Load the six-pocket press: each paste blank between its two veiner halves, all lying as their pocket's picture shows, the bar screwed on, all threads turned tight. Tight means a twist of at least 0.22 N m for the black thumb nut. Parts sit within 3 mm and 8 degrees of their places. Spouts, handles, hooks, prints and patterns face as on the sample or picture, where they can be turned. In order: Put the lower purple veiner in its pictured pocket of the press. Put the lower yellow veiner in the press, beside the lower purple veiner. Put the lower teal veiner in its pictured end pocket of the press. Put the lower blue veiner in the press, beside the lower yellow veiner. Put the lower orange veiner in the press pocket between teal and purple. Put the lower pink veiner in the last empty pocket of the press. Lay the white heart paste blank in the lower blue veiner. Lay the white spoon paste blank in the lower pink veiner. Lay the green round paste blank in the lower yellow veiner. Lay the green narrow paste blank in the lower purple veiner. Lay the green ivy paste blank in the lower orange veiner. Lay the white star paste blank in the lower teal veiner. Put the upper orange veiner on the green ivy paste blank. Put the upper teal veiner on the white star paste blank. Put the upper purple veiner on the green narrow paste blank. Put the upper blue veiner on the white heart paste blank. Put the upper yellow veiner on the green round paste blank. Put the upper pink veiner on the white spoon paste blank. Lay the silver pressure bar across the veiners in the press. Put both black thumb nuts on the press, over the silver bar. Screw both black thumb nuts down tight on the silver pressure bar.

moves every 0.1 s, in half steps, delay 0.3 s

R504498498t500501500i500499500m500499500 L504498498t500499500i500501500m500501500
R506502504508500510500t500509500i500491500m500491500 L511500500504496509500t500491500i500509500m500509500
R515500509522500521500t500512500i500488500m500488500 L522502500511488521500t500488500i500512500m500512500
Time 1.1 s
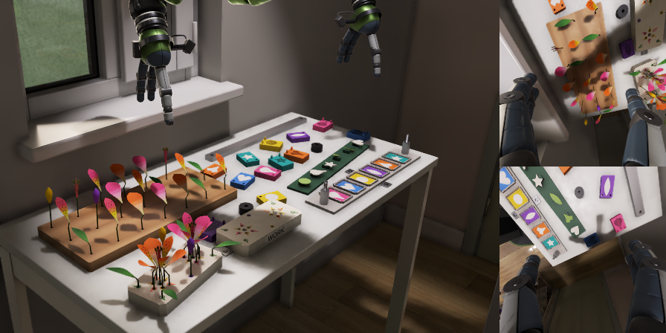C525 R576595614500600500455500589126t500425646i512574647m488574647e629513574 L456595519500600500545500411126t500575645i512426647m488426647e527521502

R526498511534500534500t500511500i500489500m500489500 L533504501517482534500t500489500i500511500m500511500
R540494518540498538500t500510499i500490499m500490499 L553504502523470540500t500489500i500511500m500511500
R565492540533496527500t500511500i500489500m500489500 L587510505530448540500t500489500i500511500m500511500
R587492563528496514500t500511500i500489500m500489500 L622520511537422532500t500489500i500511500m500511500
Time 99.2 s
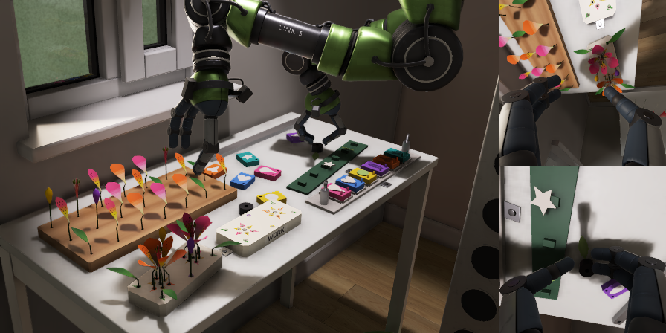C525 R550643592498600500403498525022t500480630i512519631m488519631e603548562 L478597467473596505547518413064t500541646i512460647m488460647e569551464

R500518500503498501500
R500536500
R500548500
R500544500
R500536500
R500524500
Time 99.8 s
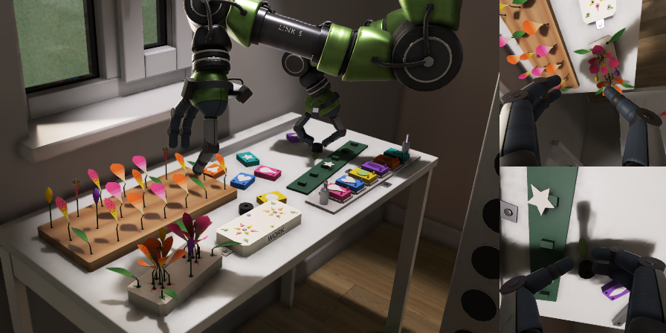C525 R550646592497600501403497525022t500480630i512519631m488519631e602547563 L478597467473596505547518413064t500541646i512460647m488460647e569551464

R502514499
hold
hold
hold
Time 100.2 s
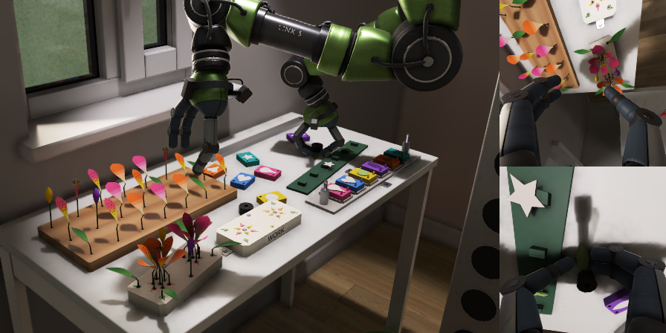C525 R549652592497600501403497525022t500480630i512519631m488519631e597545565 L478597468473596505547518413064t500541646i512460647m488460647e569551464

hold
Rt500503501i500496500m500496500
Rt500504501i500495500m500495500
Rt500504501i500495500m500495500
Rt500504501i500495500m500495500
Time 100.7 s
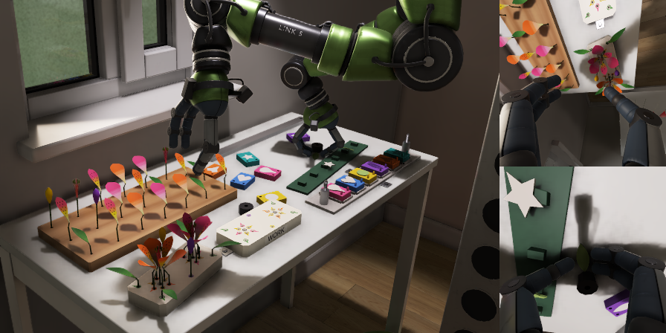C525 R549653592498600501403497525022t500481629i512519631m488519631e596545565 L478597467473596505547518413064t500541646i512460647m488460647e569551464

Rt500505500i500495500m500495500
Ri500495500m500495500
Rt500505501i500498500m500498500
Rt500500501i500498499m500499499
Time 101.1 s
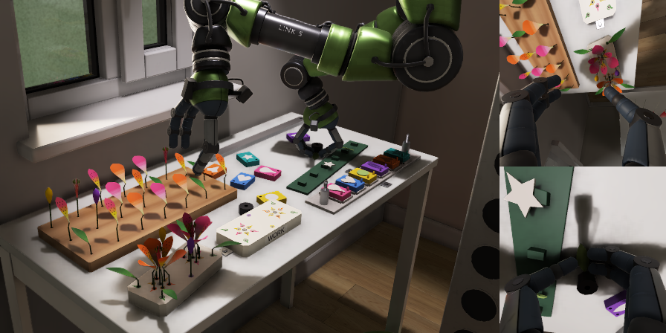C525 R549653592498600501403497525012t500485629i512514631m488514631e596545565 L478597467473596505547518413064t500541646i512460647m488460647e569551464

Rt500502499i500496497m500497498
Rt500502498i500495497
hold
hold
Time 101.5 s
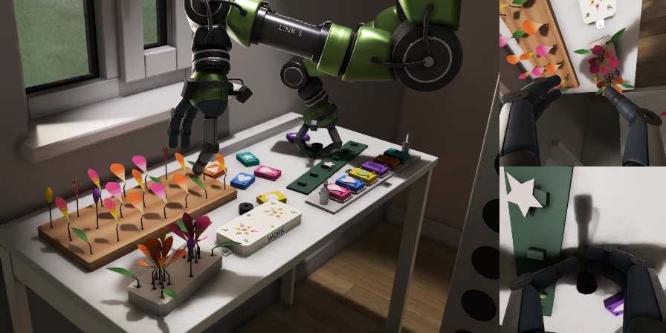C525 R549652592497600501403497525007t500488630i512513632m488512632e596545565 L478597467473596505547518413064t500541646i512460647m488460647e569551464

R502498499
R502496499
R502490499
R504484498
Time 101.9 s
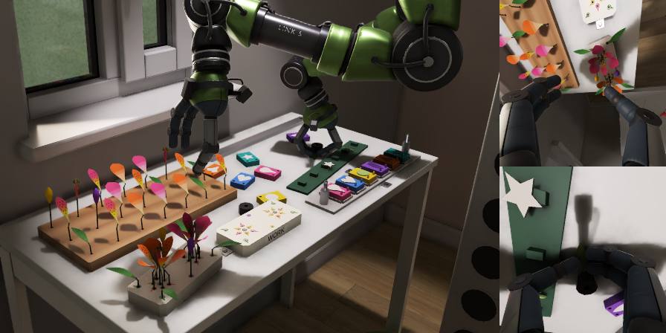C525 R549653592497600501403497525008t500488629i512512632m488512631e596545565 L478597467473596505547518413064t500541646i512460647m488460647e569551464

R504480498
R502476499
R502476499
R502476499
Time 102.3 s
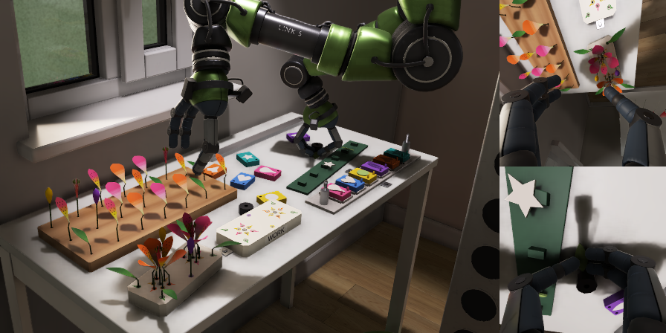C525 R549652592497600501403497525007t500487629i512512631m488511631e597545565 L478597468473596505547518413064t500541646i512460647m488460647e569551464

hold
hold
hold
hold
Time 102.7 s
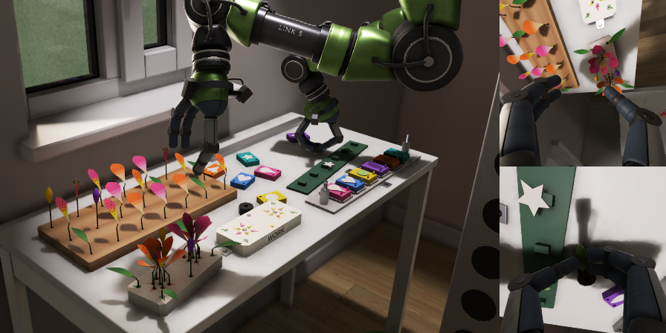C525 R549648592497600501403497525007t500487629i512512631m488511631e600547563 L478597467473596505547518413064t500541646i512460647m488460647e569551464

R502482499
R504464498500498500500
R516446491500488500500
R530440479500472500500
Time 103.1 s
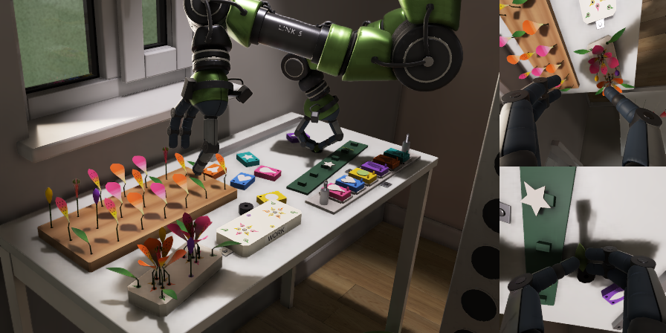C525 R549647592497600501403497525007t500487629i512512631m488511631e601547563 L478597467473596505547518413064t500541646i512460647m488460647e569551464

R558454458500446500500
R585474438499420498500
R606490423499400498500
R617496416499390498500
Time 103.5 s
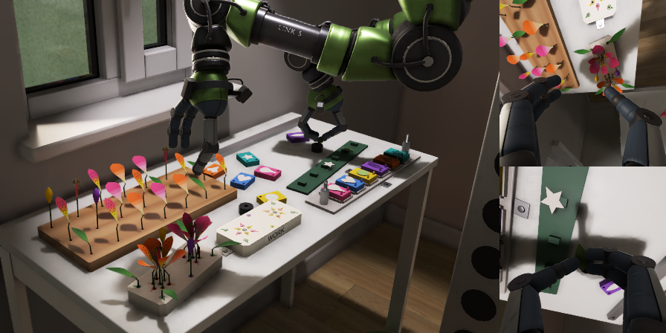C525 R552639590497600501401497516007t500487629i512512631m488511631e607549560 L478597468473596505547518413064t500541646i512460647m488460647e569551464

R614498419500392500500
R605500430500402500500
R580508447500424500500
R554516464500448500500
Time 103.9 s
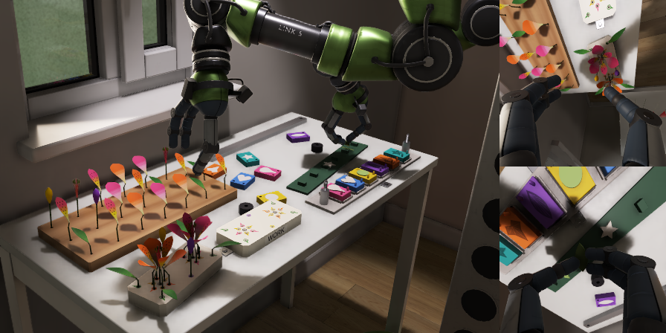C525 R567637578498600499407497464007t500487629i512512631m488511631e627552550 L478597467473596505547518413064t500541646i512460647m488460647e569551464

R528516479
Rt500504498i500497498m500499500
hold
hold
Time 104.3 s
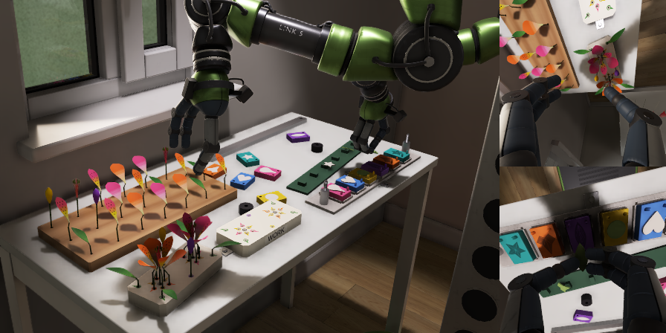C525 R580638570498600499429498430007t500487629i512512631m488511631e646550547 L478597467473596505547518413064t500541646i512460647m488460647e569551464

hold
hold
hold
R508512492500494500500
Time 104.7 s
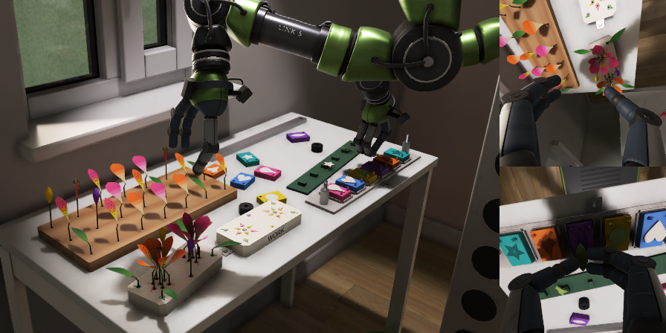C525 R580639569498600498431498428007t500488629i512512631m488512631e648549548 L478597467473596505547518413064t500541646i512460647m488460647e569551464

R513522484500490500500
R515532483500490500500
R512532486500492500500
R505528491
R503520497
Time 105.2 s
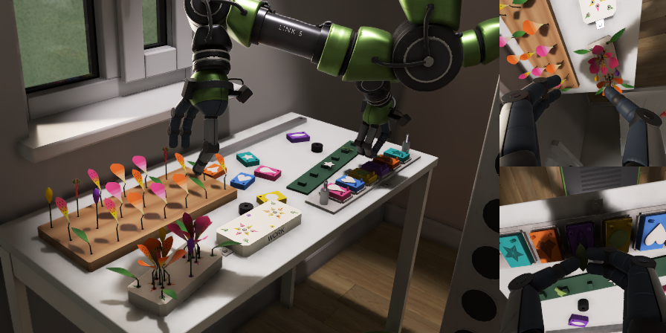C525 R581641568498600498432498426007t500488629i512512631m488512631e648549548 L478597467473596505547518413064t500541646i512460647m488460647e569551464

hold
hold
hold
R502500499
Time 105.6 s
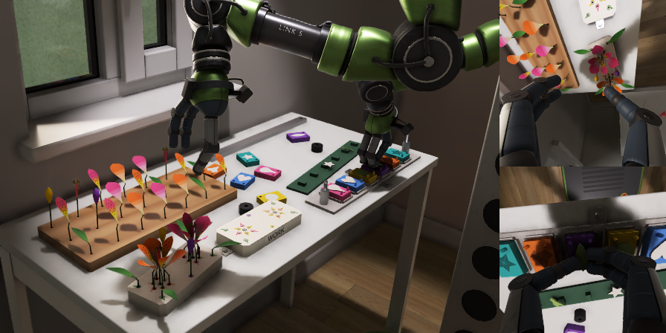C525 R582645567498600498435498424007t500488629i512512631m488512631e648549549 L478597467473596505547518413064t500541646i512460647m488460647e569551464

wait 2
Rt500502499i500498499
Rt500500501i500499500m500499500
Rt500498500i500502500m500502500
Rt500497500i500503500m500503500
Rt500495500i500505500m500505500
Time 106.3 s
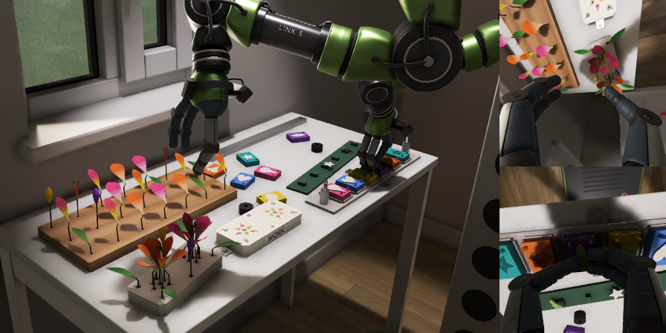C525 R582646567498600498435498424007t500488629i512512631m488512631e648549549 L478597467473596505547518413064t500541646i512460647m488460647e569551464

Rt500489500i500511500m500512500
Rt500489500i500511500m500512500
Rm500509499
Ri500504499
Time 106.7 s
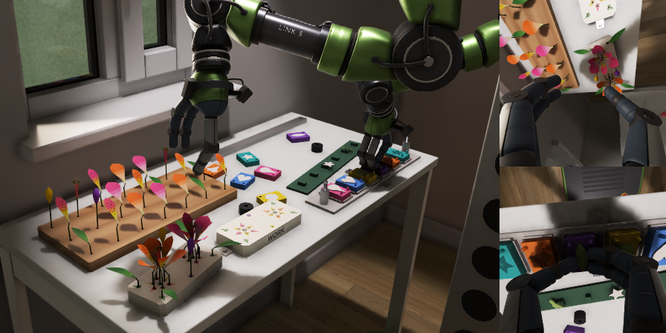C525 R582646567498600498435498424013t500485630i512515631m488514631e648549549 L478597467473596505547518413064t500541646i512460647m488460647e569551464

hold
R502490499
R502476499
R500458506499506503500
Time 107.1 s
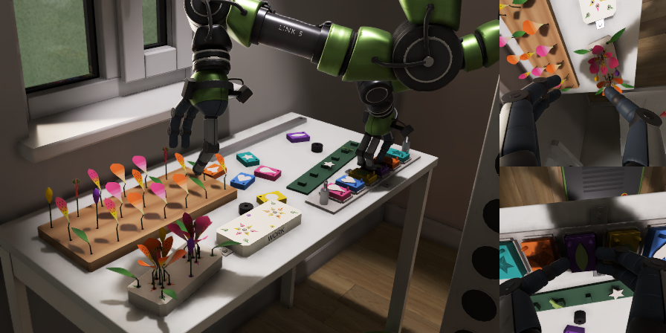C525 R582646567498600498435498424034t500474630i512525631m488525631e648549549 L478597467473596505547518413064t500541646i512460647m488460647e569551464

R496448521493514505500
R491452545486532508500
R484468576476550510500
R481484604468568511500
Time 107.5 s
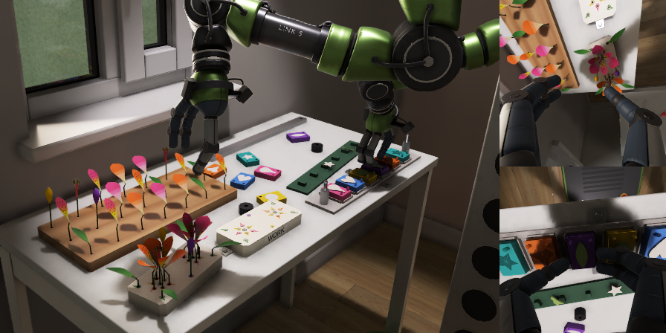C525 R582643567498600498435497424035t500474630i512525630m488525631e649549549 L478597467473596505547518413064t500541646i512460647m488460647e569551464

R477494625459580511500
R476498629458582509500
R480500621457578505500
R484506600464564502500
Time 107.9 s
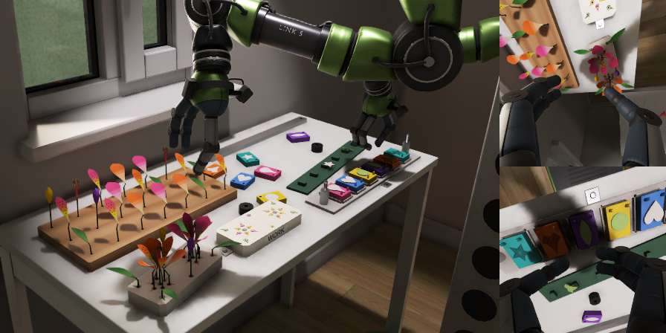C525 R580637576492599488420486442035t500474630i512525630m488525631e646550543 L478597467473596505547518413064t500541646i512460647m488460647e569551464

R490520574472546501500
R495524544485528500500
R500518520493514499500
R500508506
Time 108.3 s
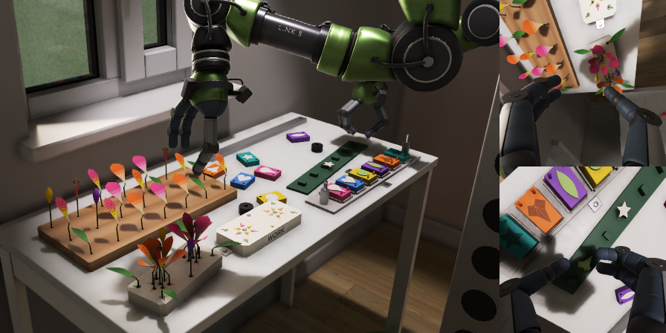C525 R576637595479593471404474486035t500474630i512525630m488525631e628552550 L477597468473596505547518413064t500541646i512460647m488460647e569551464

hold
R500500500500500500500
hold
hold
